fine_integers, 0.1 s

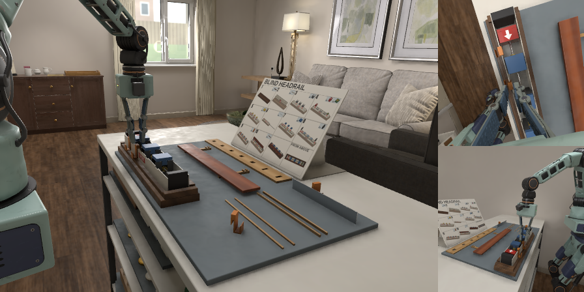R 438 398 114, 1 2 -100, 98 -18 0, 16. Base. Camera 41 -501 371, 60 75 -28, 79 -62 2
43837,39826,11429,-24033,-20093,-250,1617,0,0,0

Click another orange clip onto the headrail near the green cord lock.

43927,36820,13369,-24565,-19419,-53,2216,-18,10,0
